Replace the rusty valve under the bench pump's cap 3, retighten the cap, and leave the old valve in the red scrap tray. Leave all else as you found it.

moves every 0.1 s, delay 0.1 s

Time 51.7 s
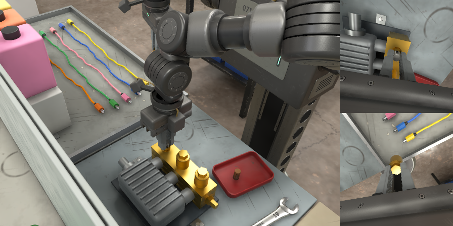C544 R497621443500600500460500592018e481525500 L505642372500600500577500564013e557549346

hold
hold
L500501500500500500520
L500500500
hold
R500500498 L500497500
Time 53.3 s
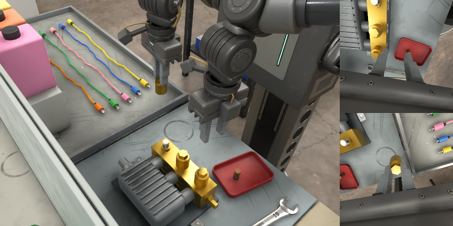C544 R501621406500600501444499583018e490527468 L533623363500600500585500552033e584535335

R505500447499493500500 L555493482500509500500
R506501447499493500500 L553494483500508499500
R506503448500492500500e532513458 L544495485500506499500
R505508452500493501500e536513461 L532497489500505499500
R503518467499495501500e523514470 L517498495
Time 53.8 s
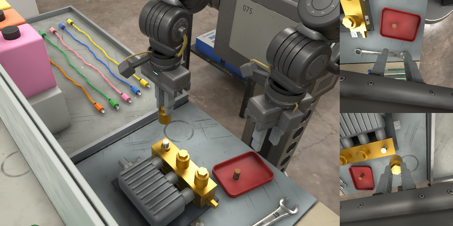C544 R504622379501600501434500575018e502533446 L558620354499600500592501540033e611534327

R501528483 L506499499
R499528496
R498520501
R499510501
hold
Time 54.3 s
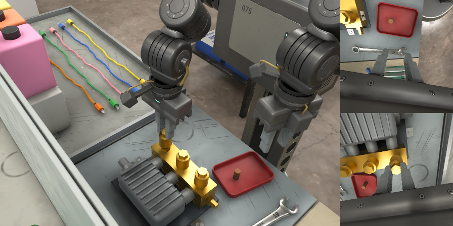C544 R505633373500600500431500573018e506539436 L560620354500600500592500538033e616535326

hold
hold
hold
hold
R501501500
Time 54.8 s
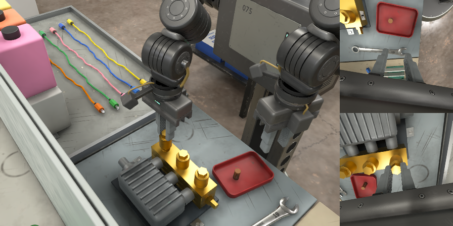C544 R505634372500600500431500573018e506540436 L560620354500600500592500539033e616535326

R501502500
R500504500
R499505500
R500505501
R500504501
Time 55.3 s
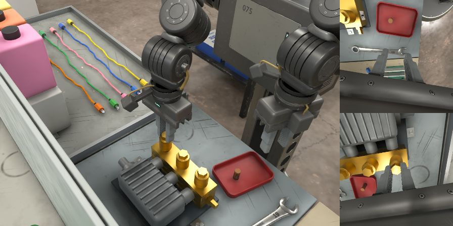C544 R505635372500600500431500573018e506541435 L561620354500600500592500539033e616535326

R500502500
hold
hold
hold
R500501500500523500500
R500501500500546500500
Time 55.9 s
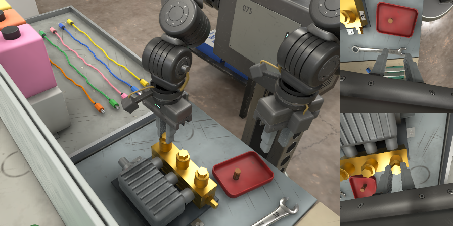C544 R505636372500600500431500573018e505541435 L561620354500600500592500539033e616535326

R500501500500560500500
R500501500500561500500
R500501500500561500500
R500501500500561500500
R500501500500562500500
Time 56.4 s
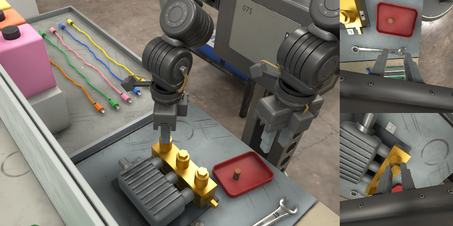C544 R505636372500600500516500599018e500546434 L561620354500600500592500539033e616535326

R500501500500561500500
R500501500500561500500
R500501500499561500500
R500501500499561500500e494507499
R500501500500561500500e498502501
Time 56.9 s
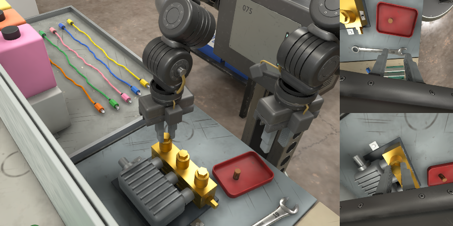C544 R505636372500600500594500535018e495553433 L561620354500600500592500539033e616535326

R500501500500561500500e500500501
R500501500500561500500e499501501
R500501500500561500500e499500501
R500500500500561500500e499500501
R500500500500561500500e499500501
